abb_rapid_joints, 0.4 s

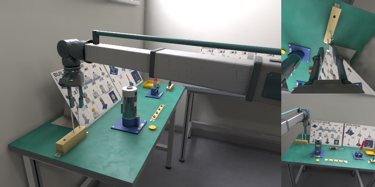R joints 8 92 239 239 0 -94 63, 970 -132 160, -3 1 -100, 95 31 -3, 26. Torso joints 651. Base. Camera 452 498 500, 33 -88 -35, -93 -35 2
MoveAbsJ [8.2,91.6,238.9,238.8,0.1,-93.5,63.5], vmax, fine, tool0;
g_MoveTo 26.1;
Set_torso [650.9];
Set_base [0.0,0.0,0.0];

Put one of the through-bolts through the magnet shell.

MoveAbsJ [8.2,91.5,238.8,238.8,0.1,-93.4,63.5], vmax, fine, tool0;
g_MoveTo 0.1;
